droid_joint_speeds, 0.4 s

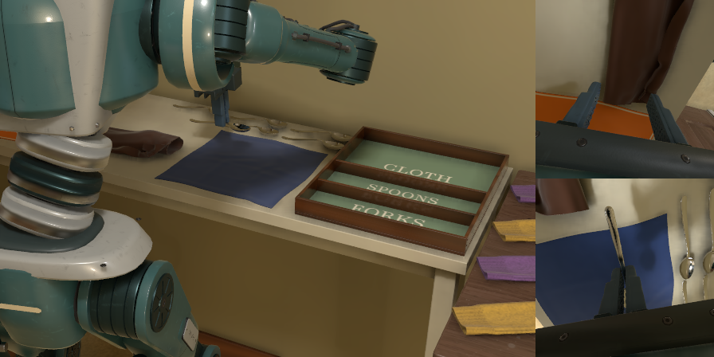R joints 64 35 -78 103 61 -91 -10, 456 -137 71, 12 -4 -99, 96 -26 13, 5. L joints 59 34 -69 94 66 -95 -48, 472 153 67, -1 0 -100, -98 21 1, 60. Torso joints 376. Base. Camera -992 -493 719, 87 16 -46, 18 -98 1

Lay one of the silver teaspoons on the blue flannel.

[-0.24, 0.50, -0.03, 0.60, -0.09, 0.10, 0.14, 0.96, 0.00, 0.00, 0.00, 0.00, 0.00, 0.00, 0.00, 0.46, 0.001, 0.000, 0.000, 0.000]
